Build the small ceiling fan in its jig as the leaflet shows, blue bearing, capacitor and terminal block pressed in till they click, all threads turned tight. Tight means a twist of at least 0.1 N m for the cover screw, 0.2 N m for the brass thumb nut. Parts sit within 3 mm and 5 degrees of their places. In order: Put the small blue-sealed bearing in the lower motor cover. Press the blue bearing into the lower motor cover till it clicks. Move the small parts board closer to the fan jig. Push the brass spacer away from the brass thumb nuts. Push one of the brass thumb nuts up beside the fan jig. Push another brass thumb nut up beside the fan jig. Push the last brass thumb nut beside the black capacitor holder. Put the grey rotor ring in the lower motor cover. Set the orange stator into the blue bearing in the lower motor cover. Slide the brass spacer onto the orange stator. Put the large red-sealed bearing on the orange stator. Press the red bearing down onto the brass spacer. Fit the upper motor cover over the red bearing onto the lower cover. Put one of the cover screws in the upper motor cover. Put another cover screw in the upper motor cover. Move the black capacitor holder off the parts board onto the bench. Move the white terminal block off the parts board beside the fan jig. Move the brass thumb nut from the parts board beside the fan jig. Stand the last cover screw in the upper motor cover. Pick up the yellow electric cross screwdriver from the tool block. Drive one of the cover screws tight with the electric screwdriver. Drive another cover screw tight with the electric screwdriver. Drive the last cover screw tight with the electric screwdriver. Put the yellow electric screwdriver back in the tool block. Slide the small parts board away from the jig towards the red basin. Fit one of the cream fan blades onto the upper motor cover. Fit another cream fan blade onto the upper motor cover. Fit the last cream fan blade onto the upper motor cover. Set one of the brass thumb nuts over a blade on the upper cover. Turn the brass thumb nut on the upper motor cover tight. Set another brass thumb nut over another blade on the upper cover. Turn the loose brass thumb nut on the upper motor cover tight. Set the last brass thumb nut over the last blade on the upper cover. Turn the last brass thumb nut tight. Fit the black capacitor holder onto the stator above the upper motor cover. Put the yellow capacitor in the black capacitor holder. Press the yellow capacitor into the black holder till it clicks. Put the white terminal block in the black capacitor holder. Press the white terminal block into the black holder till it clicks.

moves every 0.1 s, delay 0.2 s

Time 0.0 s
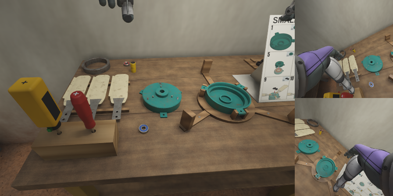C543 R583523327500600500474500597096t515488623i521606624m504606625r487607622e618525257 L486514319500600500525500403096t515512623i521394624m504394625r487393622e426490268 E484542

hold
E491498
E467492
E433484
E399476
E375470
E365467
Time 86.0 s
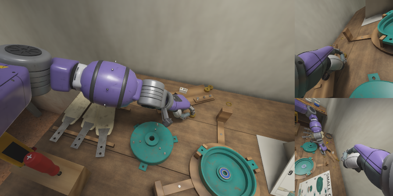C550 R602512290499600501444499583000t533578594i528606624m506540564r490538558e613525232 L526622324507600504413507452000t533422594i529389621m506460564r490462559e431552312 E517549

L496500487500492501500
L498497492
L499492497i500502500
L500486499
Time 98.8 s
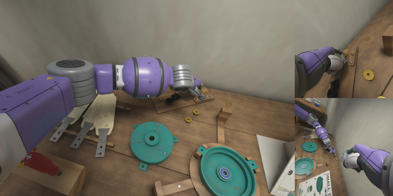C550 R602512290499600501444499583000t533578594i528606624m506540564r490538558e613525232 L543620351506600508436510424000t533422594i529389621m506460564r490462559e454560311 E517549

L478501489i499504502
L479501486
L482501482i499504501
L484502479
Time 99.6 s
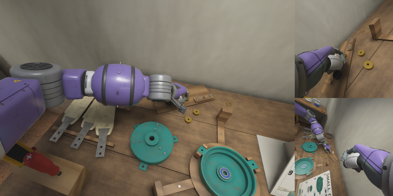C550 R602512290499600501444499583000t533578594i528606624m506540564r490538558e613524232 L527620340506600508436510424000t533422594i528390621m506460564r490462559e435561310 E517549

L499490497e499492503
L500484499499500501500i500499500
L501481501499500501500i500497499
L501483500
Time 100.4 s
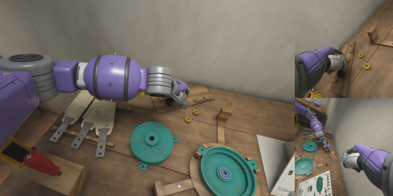C550 R602512290500600501444499583000t533578594i528606624m506540564r490538558e613524232 L526612337505600506436508424000t533422594i528391621m506460564r490462559e432556311 E517549

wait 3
Lt500502503m500500501
Lt499516515i499501501m499503511
Lt493547531i497503503m499490541r500499502
Lt488570528i496502502m500459557r500499504
Lt486571513i496506503m501435546r500499505
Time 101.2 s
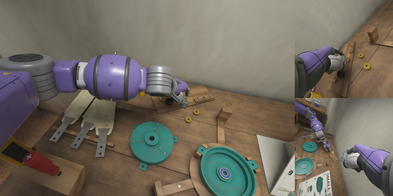C550 R602512290500600501444499583000t533578594i528606624m506540564r490538558e613524232 L526612337505600506436508424000t532430604i528391622m505462571r490462559e432556311 E517549

Lt488544500i498503501m501445520r500499505
Lt493523496r500498504
Lt497510498m500489499
Lt499506499r500499501
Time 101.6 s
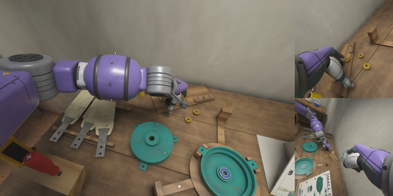C550 R602512290500600501444499583000t533578594i528606624m506540564r490538558e613524232 L526612337505600506436508424091t517504625i524397625m506400626r490461565e432556311 E517549

L500499500t499495500i500501500m500503500
L497491501t499489501i500507500m500510500
L494482503t500487501i500510500m500512500
L487472508500498500500t500487500m500512500
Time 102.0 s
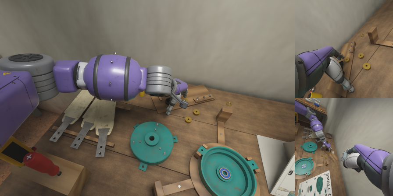C550 R602512290500600501444499583000t533578594i528606624m506540564r490538558e613524232 L526612337505600506436507424094t515507624i523399626m506397625r490460566e432556311 E517549

L480467512499495501500t500488500i500509499m500512500
L471474518499489501500t500488500i500511500m500512500e481482499
L466486522499485500500t500487500i500511500m500512500e481488496
L463495525499482500500t500489500i500512500m500512500e482492495
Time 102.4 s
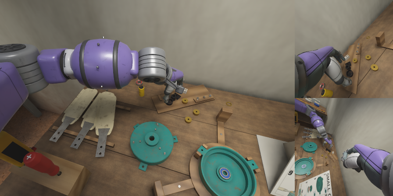C550 R602512290500600501444499583000t533578594i528606624m506540564r490538558e613524232 L520600341504600506439507421064t515491624i523412625m506413625r490460566e428551312 E517549

L464499525498482500500t500491500i500512500m501512500
L463501525499481500500t500501500i500501500m500501500
L464500525499481500500t500495499i500503499m500503499r500500498
L464501525499481501500t500498500i500504500m500503500r500500499
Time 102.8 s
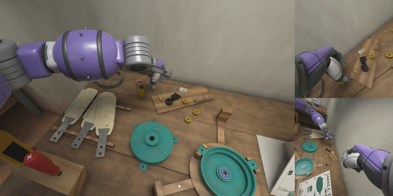C550 R602512290500600501444499583000t533578594i528606624m506540564r490538558e613525232 L505598351503600504461505408037t515479625i523427626m506428625r490460566e420547310 E517549

L465500525499482501500t500496500i500505500
L465500525499482501500t500501500i500501500m500500501r500500501
L464501525499481500500t500493499i500502499m500503499r501500500e494495498
L463501525499481500500t500499500i500501500m500501500r500500501
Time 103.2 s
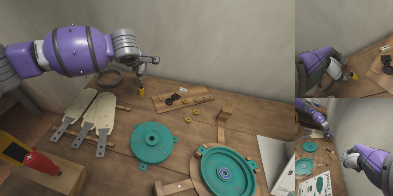C550 R602512290500600501444499583000t533578594i528606624m506540564r490538558e613525232 L490598362501600503487504401032t515476624i523430625m506430625r490460565e415547308 E517549

L463500525499482500500t500496499i500502500m500503499r500500499
L465501524499482501500t500502501i500500501m500499501r500500501
L464501525499481501500
L465502526499482501500r500500501
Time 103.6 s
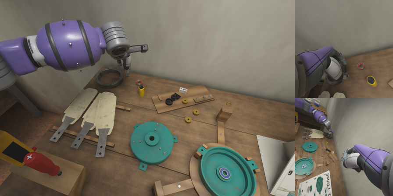C550 R602512290500600501444499583000t533578594i528606624m506540564r490538558e613525232 L475598373501600502514502401027t515473624i523431625m506432625r490460566e413546307 E517549

L463504527499483500500t500501500e505498503
L467507525500485500500e506499503
L470509523500487500500e508501504
L473513522500490501500
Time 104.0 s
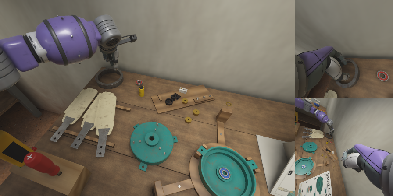C550 R602512290500600501444499583000t533578594i528606624m506540564r490538558e613525232 L460600384500600500539500408030t515475625i523430626m506431626r490460566e414546308 E517549

L475513522500492501500
L476514521501492500500
L477515521501492500500
L481513518501494500500
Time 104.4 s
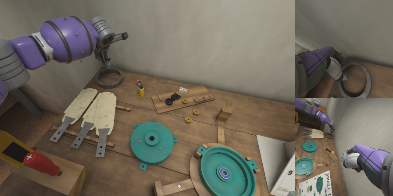C550 R602512290500600501444499583000t533578594i528606624m506540564r490538558e613525232 L448605393500600499552499415030t515476625i523430626m506431626r490460566e418547309 E517549

L485510514500496500500
L492506508
L497503503501499501500
hold
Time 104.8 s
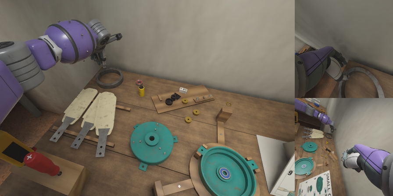C550 R602512290500600501444499583000t533578594i528606624m506540564r490538558e613525232 L441610400500600499559499419030t515476625i523430626m506431626r490460566e425549311 E517549

hold
L499499500500500500500
hold
L500500500
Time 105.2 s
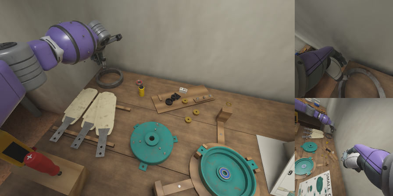C550 R602512290500600501444499583000t533578594i528606624m506540564r490538558e613525232 L441610400500600500559500419030t515476625i523430626m506431626r490460566e426550311 E517549

hold
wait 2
L501508500
L501517501
L501522501
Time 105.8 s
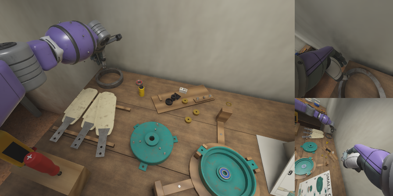C550 R602512290500600501444499583000t533578594i528606624m506540564r490538558e613525232 L441610400500600500559500419030t515476625i523430626m506431626r490460566e426550311 E517549

L501520500500500499500
L501516499
L500511500
L500506500
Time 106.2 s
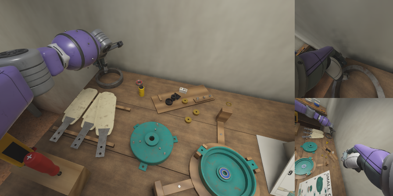C550 R602512290500600501444499583000t533578594i528606624m506540564r490538558e613525232 L441619400500600500559500419030t515476625i523430626m506431626r490460566e429553311 E517549

hold
hold
Lt500497500i500504500m500504500
Lt500494500i500507500m500506500
Lm500506500
